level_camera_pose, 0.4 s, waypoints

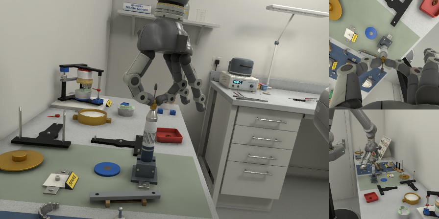R -2 143 569, -3 100 0, 83 3 55, 6, tips 0 -18 158, 30 110 168, 0 11 160, -30 109 168. Camera 1181, 4 26 96, 99 -13 0
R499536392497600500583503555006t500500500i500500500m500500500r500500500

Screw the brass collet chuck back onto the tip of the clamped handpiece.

R499536392497600502600503492000t500503499m500496498
